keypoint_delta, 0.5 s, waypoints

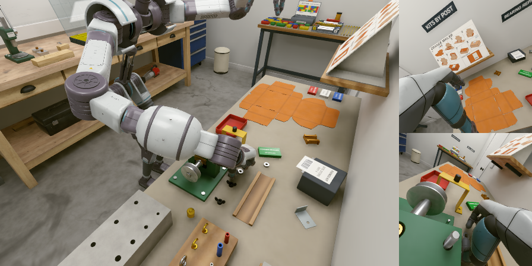R 160 645 572, 6 99 9, 75 -10 65, 16, tips 24 33 133, 26 84 136, 9 55 92. L 293 194 1153, 0 100 0, -91 0 42, 119, tips 22 14 152, 30 -130 154, 6 -130 154. Base. Camera 656, 0 63 78, 100 0 0

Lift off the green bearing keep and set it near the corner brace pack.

R500456500t500500500i500500500m500500499 L500500500 B500500500
